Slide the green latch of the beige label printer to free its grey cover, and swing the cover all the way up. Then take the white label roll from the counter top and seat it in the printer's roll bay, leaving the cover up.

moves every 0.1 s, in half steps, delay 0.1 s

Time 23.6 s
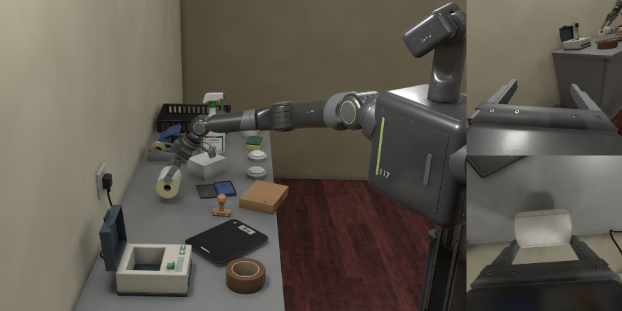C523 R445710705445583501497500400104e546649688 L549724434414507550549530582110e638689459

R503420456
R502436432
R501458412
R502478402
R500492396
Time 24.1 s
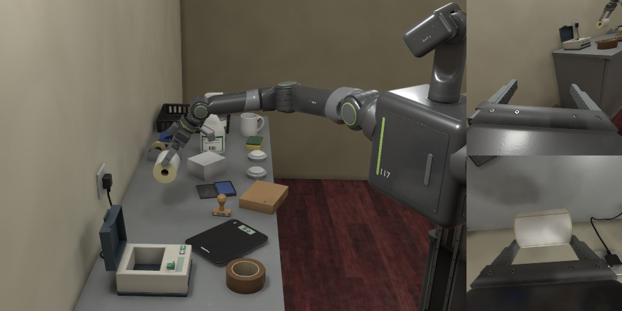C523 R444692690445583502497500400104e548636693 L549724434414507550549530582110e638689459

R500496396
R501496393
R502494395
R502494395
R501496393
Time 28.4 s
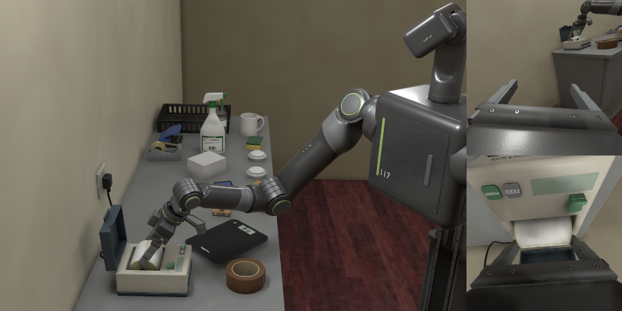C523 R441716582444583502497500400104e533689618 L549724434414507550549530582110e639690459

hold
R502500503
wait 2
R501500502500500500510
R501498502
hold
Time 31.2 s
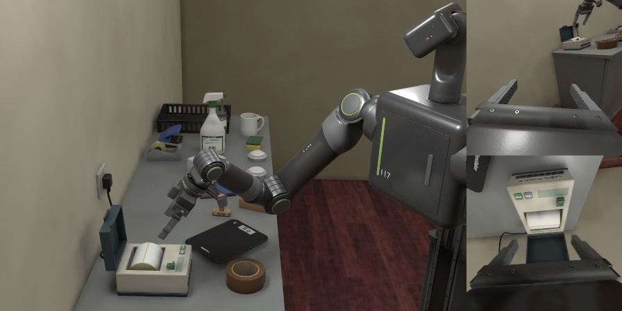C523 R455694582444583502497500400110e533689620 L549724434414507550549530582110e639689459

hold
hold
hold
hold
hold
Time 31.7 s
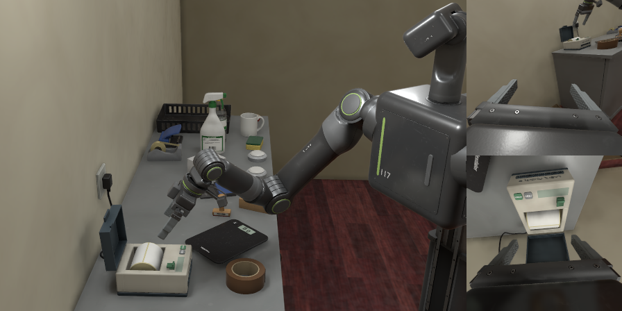C523 R455694582444583502497500400110e533689620 L549724434414507550549530582110e639689459

done
